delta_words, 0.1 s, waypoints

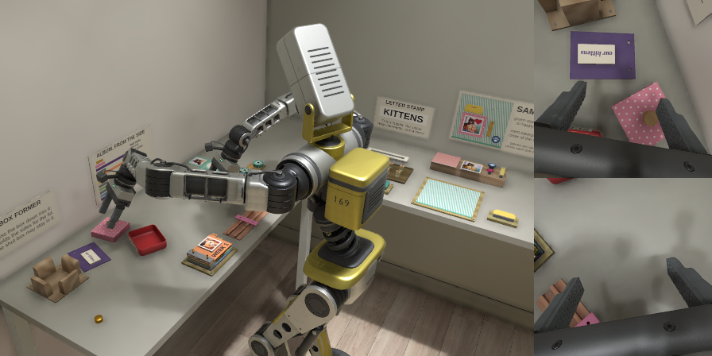R -163 904 1465, -44 87 -24, -49 -1 87, 99. L -482 906 1284, -46 85 -27, -51 0 86, 83. Base. Camera 1007, 1 50 86, 100 -3 0

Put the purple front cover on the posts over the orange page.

R right 0 tipaway 0 L left 35 down 18 near 65 tipaway 1 ccw 10 tipright 1 B500500500
